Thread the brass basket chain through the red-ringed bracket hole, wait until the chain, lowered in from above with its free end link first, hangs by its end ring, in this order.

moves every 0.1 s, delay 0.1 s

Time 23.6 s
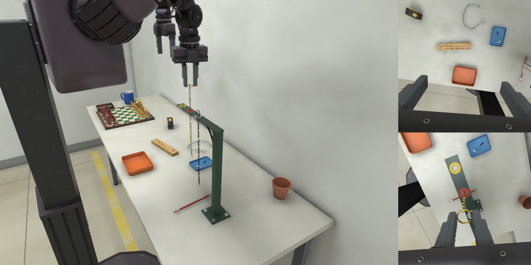C526 R493560465499600502597500526023e517454401 L464545540500600500556500417110e391453540

R500538499499500500500
R499535498
R499528498500500499500
R499519499500500499500
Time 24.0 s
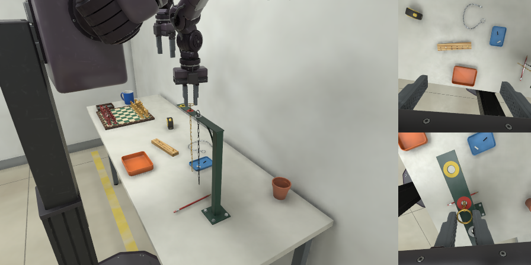C526 R493577465499600501596500526023e520462410 L464545540500600500556500417110e391453540

R499510499
R499505499
hold
R500500499
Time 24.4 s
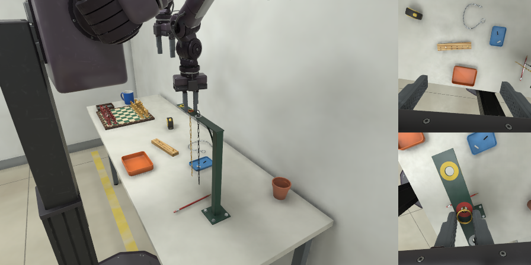C526 R492582466500600501596500526023e520466413 L464545540500600500556500417110e391453540

hold
hold
hold
hold
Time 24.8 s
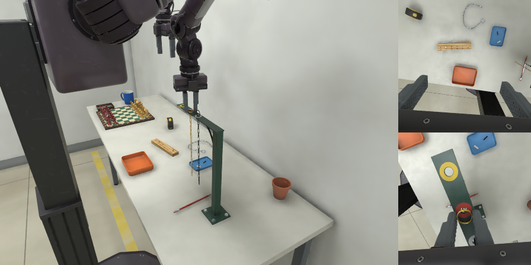C526 R493582466500600501596500526023e520466413 L464545540500600500556500417110e391453540

hold
hold
hold
hold
